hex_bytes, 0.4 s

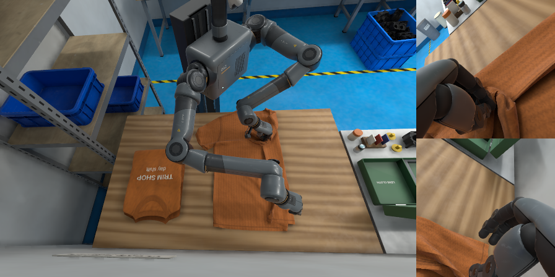R 248 825 142, -8 100 3, 96 8 -25, 40, tips 17 19 124, 26 75 125, 6 75 124, -15 75 121. L 224 927 496, -1 100 1, -100 -1 3, 0, tips 17 -52 118, 24 -56 124, 6 -53 123, -13 -50 121. Base. Camera 957, -7 87 48, 100 8 0

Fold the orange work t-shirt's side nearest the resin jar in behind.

80080080080080080095780080080080080080080080080080080080083188B79C800800800FFF800800800800800800800800800800800800800800800
